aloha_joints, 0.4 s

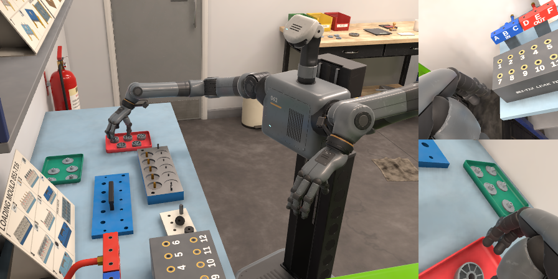R joints 2 71 7 72 87 -58 -29, 504 -664 65, 1 1 -100, 100 9 1, 61, tips 17 8 123, 27 85 125, 6 86 124, -13 40 67. L joints 62 142 -51 138 112 -49 28, 424 404 330, -1 0 -100, -100 -7 1, 96, tips 17 13 122, 29 -106 123, 6 -107 125, -18 -107 121. Torso joints 641. Base. Camera 1100 965 928, -49 -74 -46, -83 55 1
[1.076, 2.480, -0.888, 2.406, 1.951, -0.861, 0.488, 1.00, 0.017, 0.013, 0.122, 0.029, -0.106, 0.123, 0.006, -0.107, 0.125, -0.018, -0.107, 0.121, 0.030, 1.241, 0.123, 1.252, 1.511, -1.020, -0.502, 0.64, 0.017, 0.008, 0.123, 0.027, 0.085, 0.125, 0.006, 0.086, 0.124, -0.013, 0.040, 0.067, 0.641, 0.000, 0.000, 0.000]

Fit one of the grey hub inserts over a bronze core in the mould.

[1.075, 2.479, -0.887, 2.406, 1.951, -0.862, 0.488, 1.00, 0.017, 0.013, 0.122, 0.029, -0.106, 0.123, 0.006, -0.107, 0.125, -0.018, -0.107, 0.121, 0.048, 1.218, 0.103, 1.212, 1.491, -0.992, -0.518, 0.64, 0.017, 0.008, 0.123, 0.027, 0.085, 0.125, 0.006, 0.086, 0.124, -0.013, 0.040, 0.067, 0.641, 0.000, 0.000, 0.000]
